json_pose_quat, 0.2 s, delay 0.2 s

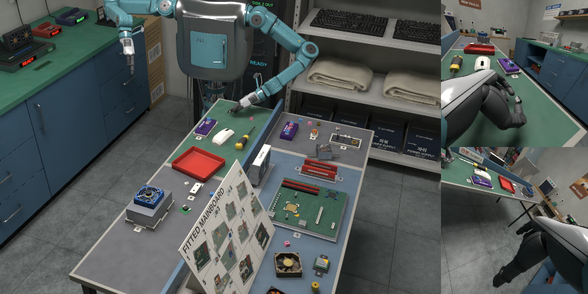R 407 -309 1012, 0 1 -100, 90 43 0, 72, tips 15 -12 123, 15 106 124, 6 44 74. L 402 205 862, -18 -73 -66, -97 24 0, 15, tips 18 -26 107, 17 -68 108, 6 -44 74. Base. Camera 2264 649 1987, -79 -21 -58, -27 96 1
{"right": {"position": [0.407, -0.309, 1.012], "rotation": [0.002, -0.536, -0.844, -0.002], "gripper": 0.072, "thumb": [0.015, -0.012, 0.123], "index": [0.015, 0.106, 0.124], "middle": [0.006, 0.044, 0.074]}, "left": {"position": [0.402, 0.205, 0.862], "rotation": [0.326, 0.561, -0.717, 0.256], "gripper": 0.015, "thumb": [0.018, -0.026, 0.107], "index": [0.017, -0.068, 0.108], "middle": [0.006, -0.044, 0.074]}, "base": [0.000, 0.000, 0.000]}

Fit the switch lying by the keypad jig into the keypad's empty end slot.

{"right": {"index": [0.015, 0.105, 0.124], "middle": [0.006, 0.043, 0.074]}, "left": {"position": [0.414, 0.191, 0.855], "rotation": [0.329, 0.591, -0.680, 0.284], "gripper": 0.014, "index": [0.017, -0.067, 0.108]}}
